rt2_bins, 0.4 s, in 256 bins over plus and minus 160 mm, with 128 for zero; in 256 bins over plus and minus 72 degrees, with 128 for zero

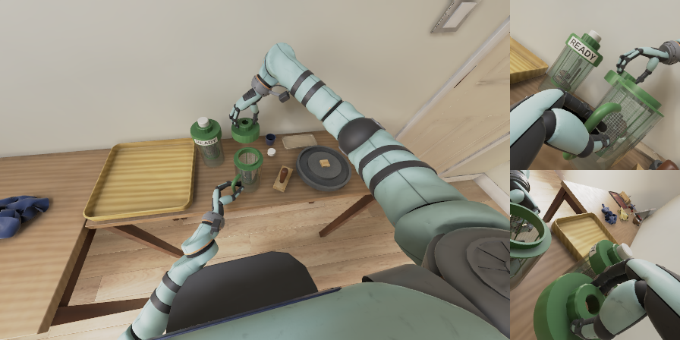R 574 -88 176, 1 0 -100, -4 100 0, 44, tips 13 12 105, 18 68 105, 3 68 106. L 385 -32 88, 38 -92 -9, -92 -38 0, 4, tips 12 -31 104, 17 -47 105, 3 -48 105. Base. Camera 119 -16 564, 55 -13 -82, -21 -98 2

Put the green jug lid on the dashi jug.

0 98 131 161 128 128 156 162 128 126 129 128 128 128 128 128 128 128 128 128 128 128 128 242 128 128 128 128 128 128 128 128 128 128 128 128
